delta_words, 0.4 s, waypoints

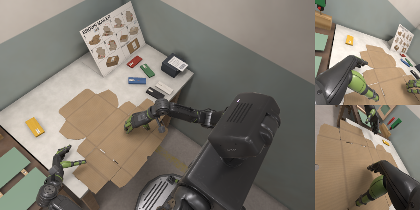R 30 1042 525, 0 100 5, -98 1 -20, 96, tips 15 -11 123, 21 102 126, 4 104 126, -13 105 122, -28 102 104. L -249 1003 362, 63 47 62, 75 -15 -64, 96, tips 15 11 123, 21 -100 126, 4 -104 125, -12 -105 122, -28 -103 103. Base. Camera 1883, 11 83 55, 99 -13 0

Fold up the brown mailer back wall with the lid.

R right 0 tipaway 0t500500500i500502500m500500500r500500500l500502499 L left 11 down 2 away 3 tipaway 10 ccw 1 tipright 7t500500500i500496498m500500500r500500500l499501500
